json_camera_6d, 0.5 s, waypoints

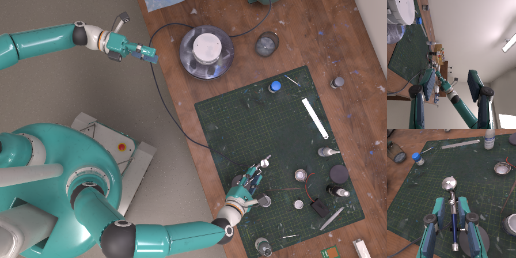R 200 152 1012, 52 -58 62, 61 77 21, 22. L -127 -226 944, 96 29 -1, 1 -7 -100, 54. Camera 1149, 0 -7 -100
{"right": {"position": [0.200, 0.152, 1.012], "rotation": [0.596, -0.270, -0.756, 0.610, 0.765, 0.207], "gripper": 0.022}, "left": {"position": [-0.127, -0.226, 0.944], "rotation": [0.293, -0.954, 0.067, 0.008, -0.068, -0.998], "gripper": 0.054}}

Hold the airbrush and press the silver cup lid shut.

{"right": {"position": [0.213, 0.148, 0.948], "rotation": [0.596, -0.270, -0.756, 0.610, 0.765, 0.208], "gripper": 0.062}, "left": {"position": [-0.127, -0.226, 0.944], "rotation": [0.292, -0.954, 0.066, 0.008, -0.066, -0.998], "gripper": 0.054}}
